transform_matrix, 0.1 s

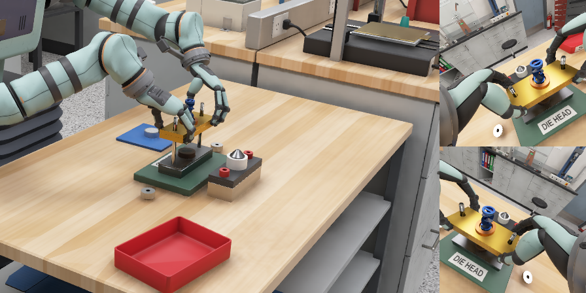R 610 -77 109, 0 39 -92, 100 0 0, 47, tips 13 9 105, 18 68 105, 3 69 105. L 610 35 108, 0 -39 -92, -100 1 0, 48, tips 13 -10 104, 18 -70 105, 4 -70 105. Base. Camera 1242 -1230 619, -39 84 -38, 89 45 8
right matrix: 0.005 1.000 -0.002 0.610 0.921 -0.004 0.389 -0.077 0.389 -0.004 -0.921 0.109; gripper: 0.047; thumb: 0.013 0.009 0.105; index: 0.018 0.068 0.105; middle: 0.003 0.069 0.105
left matrix: -0.006 -1.000 -0.002 0.610 -0.922 0.007 -0.388 0.035 0.388 0.000 -0.922 0.108; gripper: 0.048; thumb: 0.013 -0.010 0.104; index: 0.018 -0.070 0.105; middle: 0.004 -0.070 0.105
base: 0.000 0.000 0.000

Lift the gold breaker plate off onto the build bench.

right matrix: 0.005 1.000 -0.002 0.610 0.921 -0.004 0.389 -0.078 0.389 -0.003 -0.921 0.115; gripper: 0.033; thumb: 0.016 0.049 0.092; index: 0.017 0.040 0.098; middle: 0.003 0.053 0.101
left matrix: -0.007 -1.000 -0.001 0.610 -0.922 0.007 -0.388 0.036 0.388 -0.002 -0.922 0.115; gripper: 0.033; thumb: 0.017 -0.050 0.091; index: 0.017 -0.043 0.099; middle: 0.004 -0.054 0.102
